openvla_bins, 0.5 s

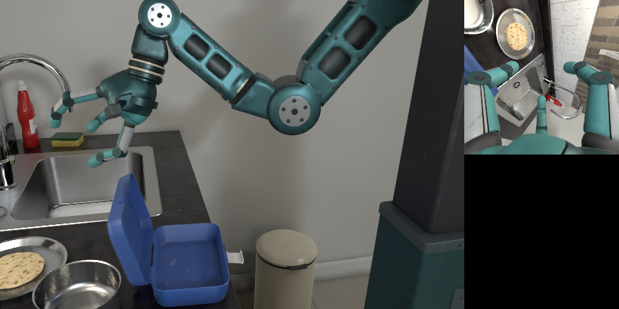R -262 -34 731, -78 55 30, -51 -83 22, 85, tips 0 -52 153, 43 25 153, -43 25 153. Camera 525, 2 -93 -38

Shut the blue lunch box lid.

167 140 123 173 72 129 151 128 128 128 128 128 128 128 128 128
